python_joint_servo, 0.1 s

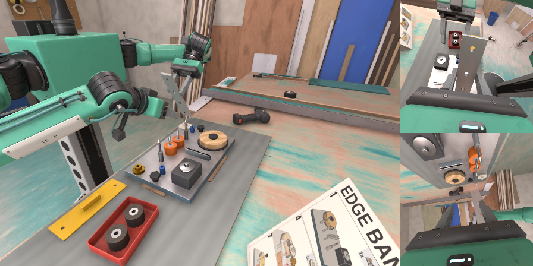R joints 73 48 -66 113 112 -55 -34, 532 -53 1062, 0 83 -56, -100 0 0, 63. L joints 84 51 -72 118 -64 60 -30, 489 72 1090, -5 -75 -66, -100 7 0, 44. Torso joints 601. Base. Camera 891 -487 1317, -41 75 -51, 88 48 -1
right.servo_j([1.277, 0.833, -1.148, 1.972, 1.959, -0.968, -0.588])
right.gripper.move(0.063)
left.servo_j([1.472, 0.893, -1.256, 2.064, -1.114, 1.054, -0.530])
left.gripper.move(0.044)
torso.move(0.601)
base.move(0.000, 0.000, 0.000)

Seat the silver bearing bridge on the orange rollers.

right.servo_j([1.199, 0.816, -1.126, 1.963, 2.033, -0.821, -0.686])
left.servo_j([1.376, 0.884, -1.205, 2.009, -1.046, 0.942, -0.638])
left.gripper.move(0.034)
torso.move(0.595)
